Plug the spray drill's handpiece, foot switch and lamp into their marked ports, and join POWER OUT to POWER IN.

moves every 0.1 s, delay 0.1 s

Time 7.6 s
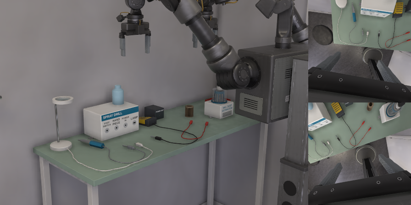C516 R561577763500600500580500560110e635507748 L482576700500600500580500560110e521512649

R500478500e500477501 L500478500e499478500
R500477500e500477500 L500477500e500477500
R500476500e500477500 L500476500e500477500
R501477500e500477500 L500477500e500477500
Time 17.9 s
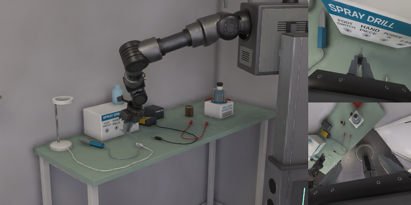C516 R602537788500600500598500521110e664466745 L468679743471591530572500569013e483578671

L500500506
hold
hold
hold
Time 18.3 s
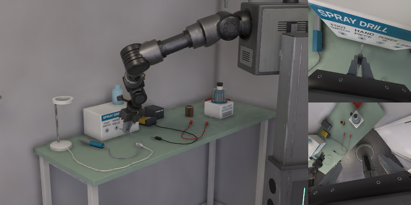C516 R603537787500600500598500521110e664466745 L468680745471591531572500569013e483579672

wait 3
L500499500
hold
L500499500
L500499500
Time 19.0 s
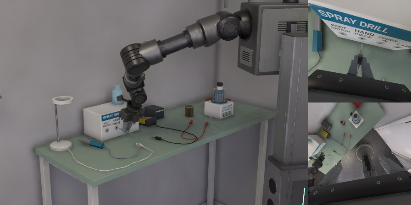C516 R603537787500600500598500521110e664466745 L467679745471591531572500569013e483579672

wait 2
L495499501500501500500
L491499503
L490499505
L492499506
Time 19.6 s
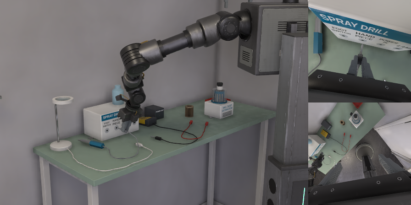C516 R603537787500600500598500521110e664466745 L465679745471591531573500569013e483579672

L493499507500500501500
L492500509
L490500511501500501500
L489499512
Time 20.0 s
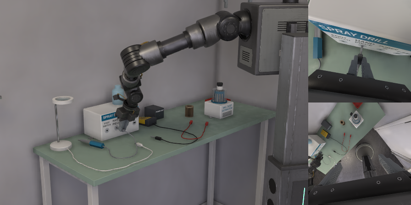C516 R603537787500600500598500521110e664466745 L462679748471591531573500568013e483580674

L488499513501500501500
L487499514
L486499515502500502500
L487499514503499502500
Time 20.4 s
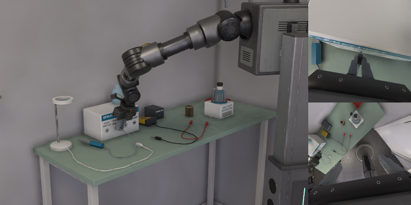C516 R603537787500600500598500522110e664466745 L459679752471591531573500568013e484584677

L489499512
L489498511503499502500
L492499509
L495499505502500502500
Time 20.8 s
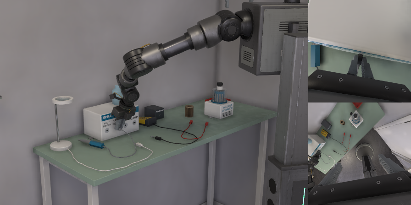C516 R604537786500600500598500522110e664466745 L458679752471591531573500568013e485584678

L498499502501500501500
L501499499
L502499499500500500500
L502499499
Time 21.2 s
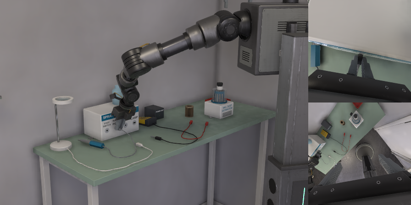C516 R603537788500600500598500521110e664466745 L458679752471591531573500568013e484583677

hold
hold
L502499499
L502499499500500500512
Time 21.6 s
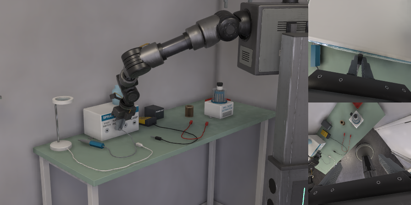C516 R603537788500600500598500521110e664466745 L458679752471591531573500568013e484583677

hold
hold
hold
L502495498
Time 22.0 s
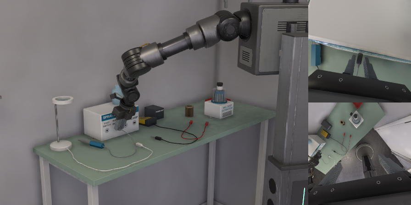C516 R603537787500600500598500521110e664466745 L459679752471591531573500568025e484583677

L505488496
L516485493
L531487491500498500500
L544494491500496500500
